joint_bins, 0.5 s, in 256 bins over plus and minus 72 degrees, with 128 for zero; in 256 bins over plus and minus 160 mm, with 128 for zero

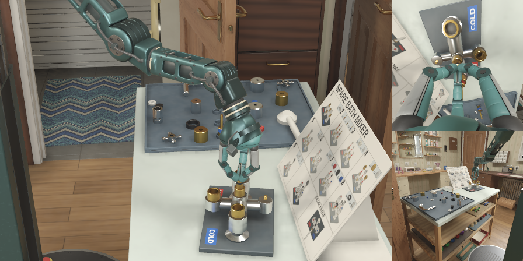R joints 37 44 47 -10 -52 -164, 544 -365 136, 0 1 -100, -65 76 1, 1, tips 0 -9 152, 7 4 152, -8 5 152. Torso joints 809. Base. Camera 382 -1628 956, 4 87 -48, 100 -5 -1

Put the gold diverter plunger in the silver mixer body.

128 131 116 126 137 130 0 128 128 128 128 128 128 128 128 128 128 128 128 128
